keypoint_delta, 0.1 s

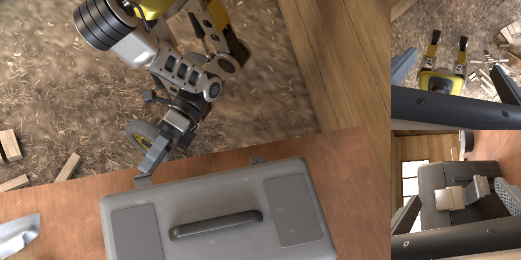R -87 1024 402, -54 17 -82, -6 97 24, 110. L 248 796 829, 0 100 0, -55 0 -84, 110. Camera 1139, 1 90 43, 100 -1 0

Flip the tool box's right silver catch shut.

R491480488505517492504512509 L500500500
